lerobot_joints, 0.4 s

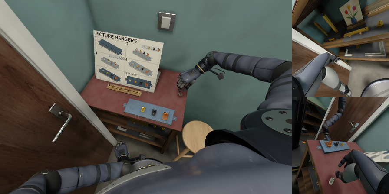R joints 54 67 -82 71 137 -70 -108, 438 -384 936, -4 19 -98, 0 98 19, 5, tips 15 33 124, 16 62 125, 6 44 74, -10 40 66, -22 39 59. L joints 27 14 -114 72 -16 -64 122, 291 45 641, 0 0 -100, -100 0 0, 96, tips 15 12 123, 21 -106 124, 4 -106 125, -13 -107 122, -28 -104 102. Torso joints 839. Base. Head -22 57. Camera 115 -26 1536, 50 -20 -84, -37 -93 0
{"right_j1.pos": 53.6, "right_j2.pos": 67.5, "right_j3.pos": -81.6, "right_j4.pos": 71.2, "right_j5.pos": 137.0, "right_j6.pos": -70.5, "right_j7.pos": -107.7, "right_grip.pos": 5, "right_thumb_x.pos": 14.9, "right_thumb_y.pos": 32.7, "right_thumb_z.pos": 124.2, "right_index_x.pos": 15.6, "right_index_y.pos": 61.7, "right_index_z.pos": 125.0, "right_middle_x.pos": 6.4, "right_middle_y.pos": 43.8, "right_middle_z.pos": 74.2, "right_ring_x.pos": -10.0, "right_ring_y.pos": 40.0, "right_ring_z.pos": 65.9, "right_little_x.pos": -21.6, "right_little_y.pos": 39.4, "right_little_z.pos": 59.3, "left_j1.pos": 27.2, "left_j2.pos": 14.0, "left_j3.pos": -114.1, "left_j4.pos": 71.8, "left_j5.pos": -16.3, "left_j6.pos": -63.9, "left_j7.pos": 121.6, "left_grip.pos": 100, "left_thumb_x.pos": 15.1, "left_thumb_y.pos": 12.0, "left_thumb_z.pos": 123.1, "left_index_x.pos": 21.1, "left_index_y.pos": -105.7, "left_index_z.pos": 124.2, "left_middle_x.pos": 4.0, "left_middle_y.pos": -106.2, "left_middle_z.pos": 125.3, "left_ring_x.pos": -12.5, "left_ring_y.pos": -106.9, "left_ring_z.pos": 121.5, "left_little_x.pos": -28.1, "left_little_y.pos": -104.4, "left_little_z.pos": 102.2, "t1.pos": 838.7, "forward.pos": 0.0, "left.pos": 0.0, "turn_left.pos": 0.0, "pan.pos": -21.5, "tilt.pos": 57.5}

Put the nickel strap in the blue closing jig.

{"right_j1.pos": 47.4, "right_j2.pos": 62.0, "right_j3.pos": -78.0, "right_j4.pos": 54.9, "right_j5.pos": 148.2, "right_j6.pos": -74.4, "right_j7.pos": -112.1, "right_grip.pos": 5, "right_thumb_x.pos": 14.9, "right_thumb_y.pos": 32.6, "right_thumb_z.pos": 124.2, "right_index_x.pos": 15.3, "right_index_y.pos": 61.1, "right_index_z.pos": 125.0, "right_middle_x.pos": 6.3, "right_middle_y.pos": 43.8, "right_middle_z.pos": 74.3, "right_ring_x.pos": -10.0, "right_ring_y.pos": 40.0, "right_ring_z.pos": 65.7, "right_little_x.pos": -21.5, "right_little_y.pos": 39.5, "right_little_z.pos": 59.1, "left_j1.pos": 27.2, "left_j2.pos": 14.0, "left_j3.pos": -114.1, "left_j4.pos": 71.8, "left_j5.pos": -16.3, "left_j6.pos": -63.9, "left_j7.pos": 121.6, "left_grip.pos": 100, "left_thumb_x.pos": 15.1, "left_thumb_y.pos": 12.0, "left_thumb_z.pos": 123.1, "left_index_x.pos": 21.1, "left_index_y.pos": -105.7, "left_index_z.pos": 124.2, "left_middle_x.pos": 4.0, "left_middle_y.pos": -106.2, "left_middle_z.pos": 125.3, "left_ring_x.pos": -12.5, "left_ring_y.pos": -106.9, "left_ring_z.pos": 121.5, "left_little_x.pos": -28.1, "left_little_y.pos": -104.4, "left_little_z.pos": 102.2, "t1.pos": 838.7, "forward.pos": 0.1, "left.pos": 0.0, "turn_left.pos": 0.0, "pan.pos": -21.4, "tilt.pos": 57.4}
